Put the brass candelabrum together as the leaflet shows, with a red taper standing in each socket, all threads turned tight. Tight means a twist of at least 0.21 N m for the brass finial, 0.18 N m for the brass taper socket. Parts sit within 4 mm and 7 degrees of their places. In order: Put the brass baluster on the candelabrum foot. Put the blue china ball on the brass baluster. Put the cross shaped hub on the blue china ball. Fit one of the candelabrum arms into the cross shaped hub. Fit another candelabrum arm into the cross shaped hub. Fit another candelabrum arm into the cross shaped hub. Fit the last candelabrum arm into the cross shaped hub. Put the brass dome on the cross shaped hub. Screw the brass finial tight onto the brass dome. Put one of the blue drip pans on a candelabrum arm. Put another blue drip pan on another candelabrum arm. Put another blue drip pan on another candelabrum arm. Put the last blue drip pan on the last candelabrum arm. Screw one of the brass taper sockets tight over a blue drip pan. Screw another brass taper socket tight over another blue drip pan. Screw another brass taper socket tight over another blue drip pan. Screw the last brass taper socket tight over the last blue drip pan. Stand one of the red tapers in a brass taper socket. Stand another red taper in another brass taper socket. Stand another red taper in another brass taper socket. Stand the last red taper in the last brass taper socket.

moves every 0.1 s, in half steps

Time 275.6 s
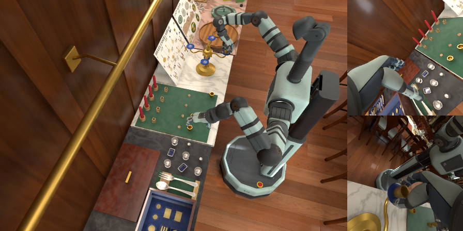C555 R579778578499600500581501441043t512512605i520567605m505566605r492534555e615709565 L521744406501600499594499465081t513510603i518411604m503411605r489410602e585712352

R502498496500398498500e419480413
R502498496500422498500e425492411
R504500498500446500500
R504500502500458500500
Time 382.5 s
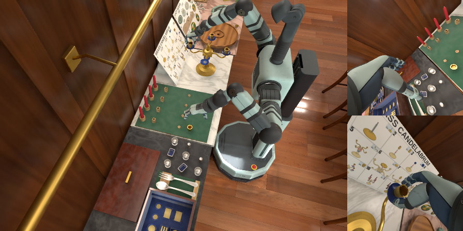C555 R518778593501600500411501545042t512512604i520567606m505567605r491534555e585682556 L518744418501600500598499483081t513510603i518411604m503411605r489410602e590711376

R502498504500396500500
R502498504500394500500
R502500504498394500500
R502500504498394500500
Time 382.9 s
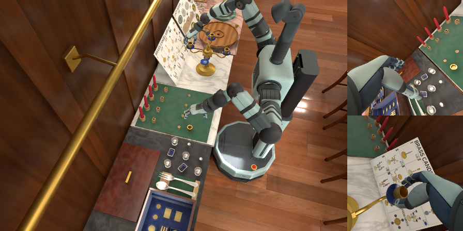C555 R517777593500600500405500468042t512512604i520567606m505567605r491534555e588688576 L518744418501600500598499483081t513510603i518411604m503411605r489410602e590711376

R502502502500394500500
R504502502500398500500
R504500502500412498500
R504500502500426498500
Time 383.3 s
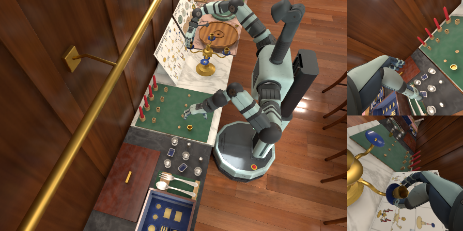C555 R517777593500600500453500412042t512512605i520567606m505567605r491534555e583706591 L518744418501600500598499483081t513510603i518411604m503411605r489410602e590711376

R504500502500432500500
R506500504500442500500e488580526
R506498504500468500500
hold
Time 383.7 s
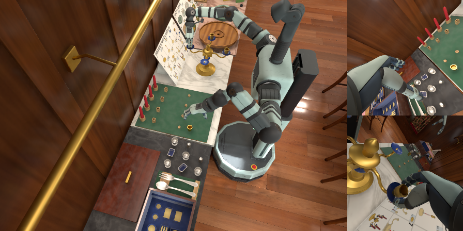C555 R517778594500600500492500400042t512512605i520567606m505567605r491534555e581721597 L518744419501600499598499483081t513510603i518411604m503411605r489410602e590712376

R504496496500498500500
hold
R502500498
hold
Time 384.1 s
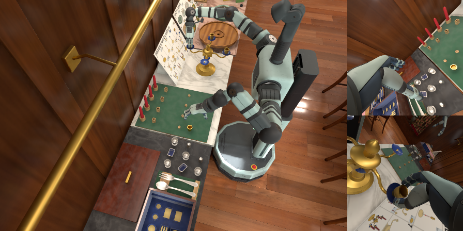C555 R517777594500600500493500400042t512512605i520567606m505567605r491534555e581722597 L518744418501600500598499483081t513510603i518411604m503411605r489410602e590712376

hold
hold
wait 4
R504500498500502498500t500504500i500496500m500496500
R504500496t500505500i500495500m500495500
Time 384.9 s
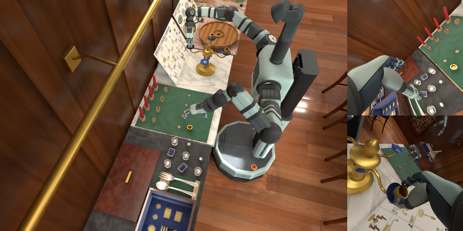C555 R517777594500600500492500400041t512513605i520566606m505566605r491534555e581722597 L518744418501600499598499483081t513510603i518411604m503411605r489410602e590711376

R502498498500502500500t500505500i500495500m500495500
R502498498t500504500i500494500m500495500
Rt500504500i500494500m500495500
Rt500504500i500494500m500495500
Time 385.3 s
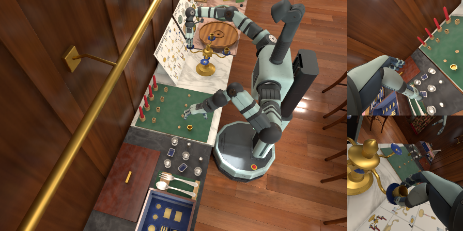C555 R517777593501600500491500400029t512518605i520559606m505559605r491534555e581721597 L518744418501600499598499483081t513510603i518411604m503411605r489410602e590711376

Rt500499500i500494500m500495500
R504498500500504500500t500501500i500498500m500499500
R504500498500526500500t501513497i499494498m500495498r500500499
R504500498500550500500t503526492i499489496m500491496r500500498
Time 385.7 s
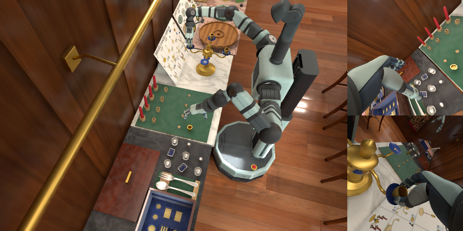C555 R517778593501600500483500401026t512518605i520556606m505556605r491534555e581719597 L518744418501600499598499483081t513510603i518411604m503411605r489410602e590711376

R504498498500566500500t504533488i498485495m500487494
R504498498500578500500t505531488r500500498
R502496498500588500500t506531488i498484495m499486494r500500498
R502498498500598500500t507531488r500500498
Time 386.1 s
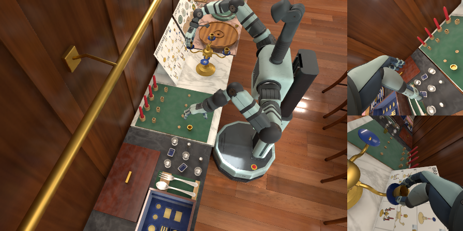C555 R517777593501600499432500427023t510520604i520555605m505556605r491534552e584699586 L518744418501600499598499483081t513510603i518411604m503411605r489410602e590711376

R504498500502604500500m499485494r500500498e521422430
R504498500502606500500
R504500500502606500500r500501498
R504500498502606500500
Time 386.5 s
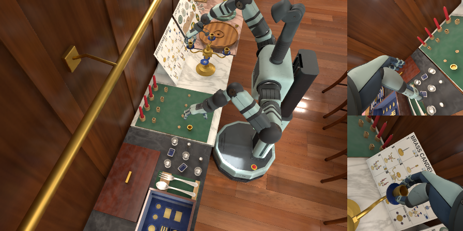C555 R517777594500600499400500497023t511521604i521556606m505556605r491535550e588685570 L518744418501600499598499483081t513510603i518411604m503411605r489410602e590711376

R504500498500608500500
R504500498500608498500t506530488i496483494r500501498
R504498498500608498500
R504500498502608500500
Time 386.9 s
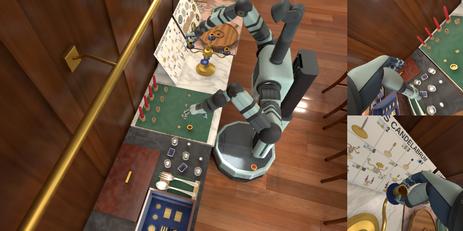C555 R518778594500600499429501570023t513521604i520556606m505555605r491536548e583683550 L518745418501600499598499483081t513510603i518411604m503411605r489410602e590711376

R502500498502608500500
R502500498500608500500
R502500498500608500500
R502500500500608500500
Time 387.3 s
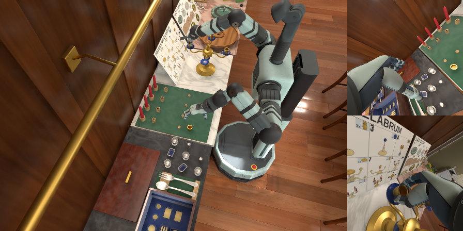C555 R518778594500600501502499600023t514520604i520556606m505555605r491536547e574693542 L518744418501600500598499483081t513510603i518411604m503411605r489410602e590711376

R502500500500608500500
R502498500500608500500
R502500500498606500500
R502500500498606502500e456618544
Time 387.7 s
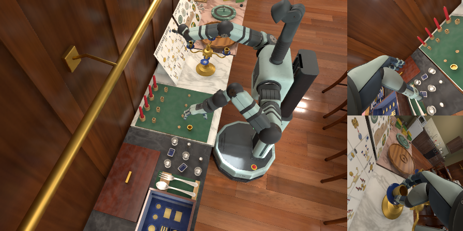C555 R518778595501600501574499567023t513520604i519556606m504555605r491536547e562713545 L518745418501600500598499483081t513510603i518411604m503411605r489410602e590711376

R502500498498598500500e474598564
R502500498498582500500t503531488m500487494r500500499e491568572
R504498500500556500500
R504498500500526500500e502520534
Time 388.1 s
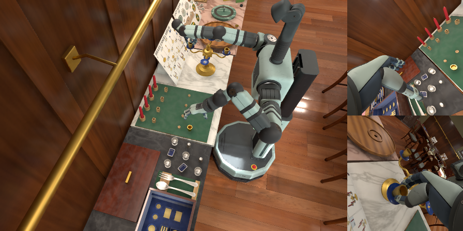C555 R518778594501600502599499512023t513521604i520556606m504555605r491536547e559727557 L518744418501600499598499483081t513510603i518411604m503411605r489410602e590711376

R504498500
R504498500498500500500
hold
hold
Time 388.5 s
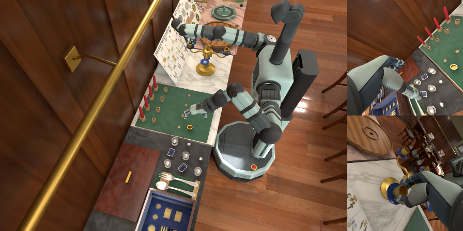C555 R518778594501600501600498509023t513521604i520556606m505556605r491536547e559728558 L518744418501600500598499483081t513510603i518411604m503411605r489410602e590712376

Rt501517495i499490497m500492497
R504498500500498500500t500502500i500499500m500499500
Rt500499500i500501500m500501500
hold
Rt500500499i500501500
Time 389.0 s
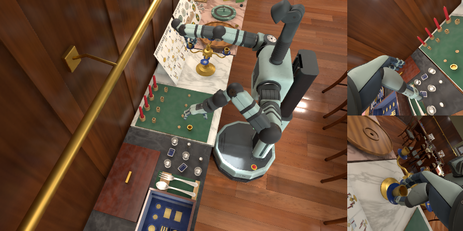C555 R517778594502600501599498510028t513518604i520559606m505558606r491536547e559728558 L518744418501600500598499483081t513510603i518411604m503411605r489410602e590712376

Rt500499500m500501500
Rt500496500i499504500m500504500
Rt500494500i500507499m500508499r500499504
R504500502498494502500t500494500i500507499m500508499e502488500
R504500502498484502500m501505500r500499504e502478488
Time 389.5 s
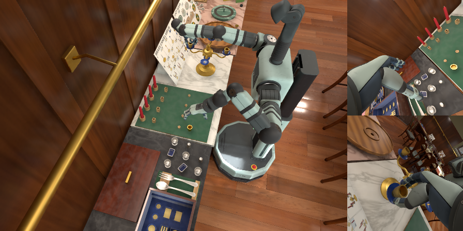C555 R517778594501600501599499512039t513513604i520565605m505565605r491535549e559726558 L518744418501600500598499483081t513510603i518411604m503411605r489410602e590712376

R504498500500450500500t500499500r500499505
R504498500500416500500
R504496498500402500500r500499503
R504498500500400500500r500500502
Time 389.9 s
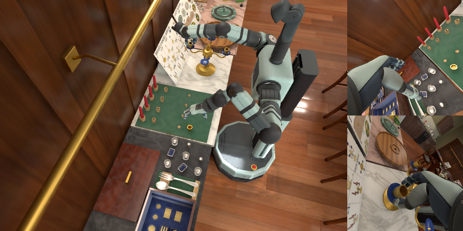C555 R517778594501600500579499561042t513512604i520567605m506567605r491534554e562712546 L518745418501600500598499483081t513510603i518411604m503411605r489410602e590712376

R504498502500398500500
R504498504500398500500
R502500502500400500500e544438482
R502500502498400500500e546436518
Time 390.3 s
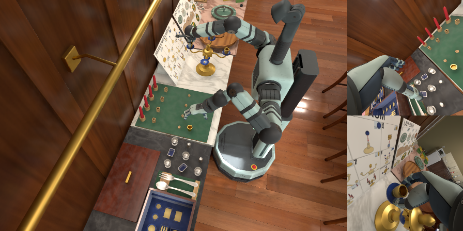C555 R518778594501600500515500599042t512512604i520567605m506567605r491534555e572697538 L518744418501600500598499483081t513510603i518411604m503411605r489410602e590711376

R502498502500398500500e546440534
R502498502500398502500
R502500502500400502500
R502498502500400500500
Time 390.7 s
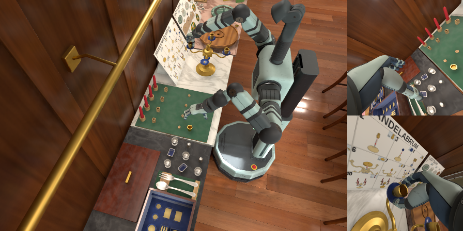C555 R518778594501600500442501581042t512512604i520567605m506567605r491534556e581685546 L518744418501600500598499483081t513510603i518411604m503411605r489410602e590711376

R500498502500398500500
R500500504498402500500
R502500506500416500500
R502498504500436502500
